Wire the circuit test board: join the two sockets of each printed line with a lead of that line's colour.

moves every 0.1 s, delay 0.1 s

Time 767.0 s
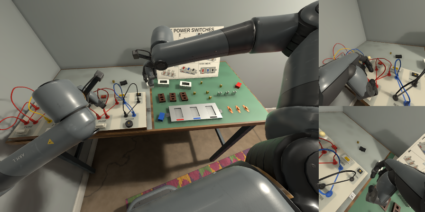C549 R488591366493596473470524592010t517528607i526565608m506544575r487540567e582522320 L440587330524591533581501441010t517472607i526435609m506456575r487460567e387586247 E480550

R524471493496504494500 L467477490487513504500e483473489
R525472492497503494500 L463480488487513505500e477458481
R526473491497504493500 L461481487488513505500e476450473
R526475490498505493500 L462482487489513505500e482453472
R525476490498505493500 L464484487489513505500e489461477
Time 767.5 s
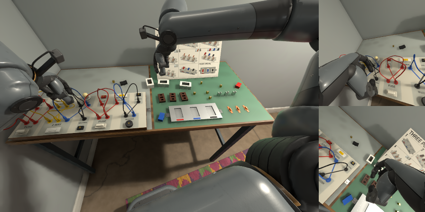C549 R502575361501594467480532592010t517528607i526565608m506544575r487540567e589517313 L421575324520598505564490424010t517472607i526435609m506456575r487460567e377568238 E480550

R523480491498505493500 L470488489490514505500e494474484
R519485493499506493500 L476492492491514505500e498485494
R513490495500506493500 L486497496493510505500
R508494497500506494500 L494500499496506503500
R504498499500504496500 L499501500
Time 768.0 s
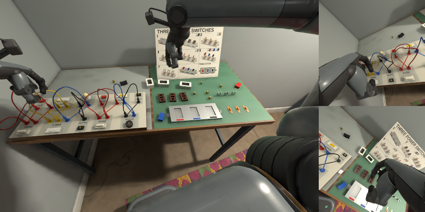C549 R513565357508593465494536593010t517528607i526565608m506544575r487540567e592514308 L406568318509598484546481413010t517472607i526435609m506456575r487460567e374556231 E480550

L500501500500501501500
hold
hold
hold
hold
